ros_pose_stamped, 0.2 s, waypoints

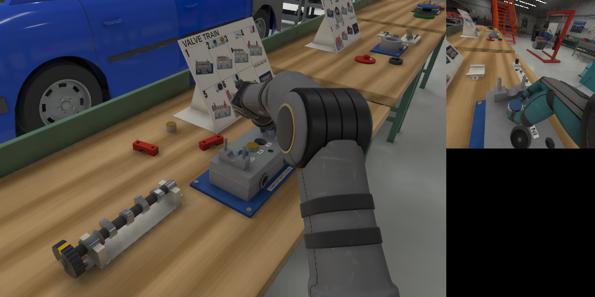R 468 -468 950, 46 -32 -83, -57 -82 -1, 13, tips 13 22 104, 12 56 105, 6 38 53. Base. Camera 81 190 1388, 53 -64 -56, -76 -65 3
pose: {position: {x: 0.4681, y: -0.4677, z: 0.9498}, orientation: {x: 0.911, y: -0.289, z: 0.282, w: 0.086}}
gripper: {position: 0.0126}
thumb: {thumb_x: 0.0132, thumb_y: 0.0217, thumb_z: 0.1042}
index: {index_x: 0.0124, index_y: 0.0558, index_z: 0.1050}
middle: {middle_x: 0.0057, middle_y: 0.0380, middle_z: 0.0530}
base: {forward: 0.0000, left: 0.0000, turn_left: 0.000}

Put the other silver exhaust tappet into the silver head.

pose: {position: {x: 0.4680, y: -0.4678, z: 0.9414}, orientation: {x: 0.911, y: -0.289, z: 0.282, w: 0.085}}
gripper: {position: 0.0000}
thumb: {thumb_x: 0.0149, thumb_y: 0.0421, thumb_z: 0.0980}
index: {index_x: 0.0164, index_y: 0.0356, index_z: 0.0980}
middle: {middle_x: 0.0057, middle_y: 0.0380, middle_z: 0.0529}
